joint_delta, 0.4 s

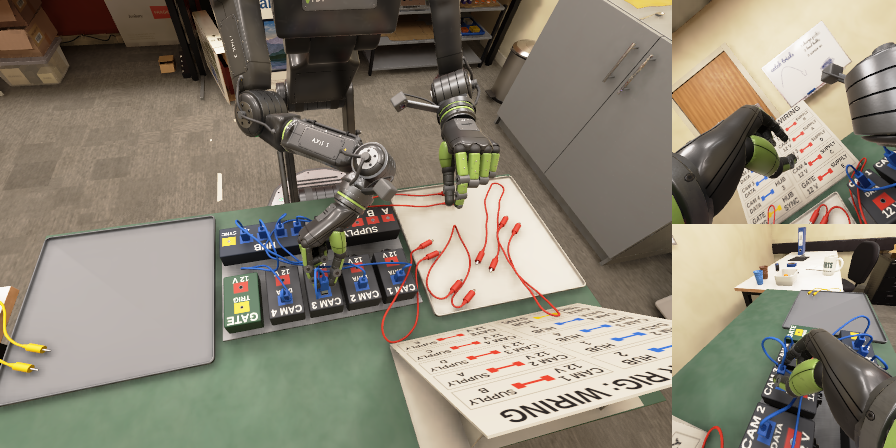R joints 39 -1 -42 71 -31 -98 134, 616 -124 99, 65 -4 -76, 0 -100 5, 3, tips 15 35 125, 16 61 126, 7 45 62, -10 43 56, -22 42 51. L joints 18 18 -26 116 -7 -45 29, 569 100 229, 71 -16 -68, -66 16 -73, 12, tips 15 -27 124, 15 -66 125, 6 -43 74, -10 -41 66, -21 -39 59. Torso joints 432. Base. Camera 847 -177 625, -54 15 -82, 20 98 5

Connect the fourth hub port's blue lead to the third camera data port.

R560500475444598456463497t502510497i502488496m500500501r500500500l501499501 L501500500500500500499501t500500500i500500500m500500500r500500499l501501499 B500500500
